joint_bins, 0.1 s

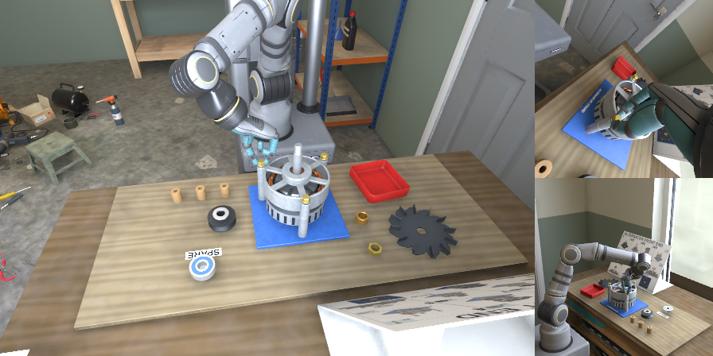R joints -17 20 -52 92 46 96 -126, 420 -73 131, 1 -2 -100, 8 100 -1, 3, tips 14 28 104, 14 49 105, 6 38 53. Torso joints 405. Base. Camera 913 -127 527, -74 10 -67, 14 99 -1

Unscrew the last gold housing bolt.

131 129 133 124 125 132 124 0 128 128 128 128 128 128 128 128 128 128 128 128 128
